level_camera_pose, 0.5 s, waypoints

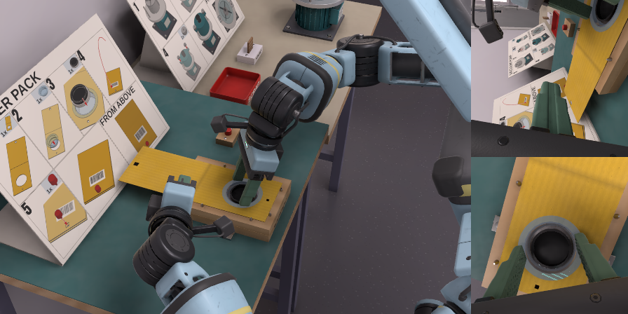R 13 867 842, -28 96 -7, -18 1 98, 60. L -91 780 769, 7 25 97, -21 95 -23, 0. Base. Camera 920, 0 68 73, 100 0 0
R503717461472596493482501598060 L477695442507525597479595477000 B500500500

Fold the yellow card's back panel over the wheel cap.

R503718461 L470702444506535593536586465000
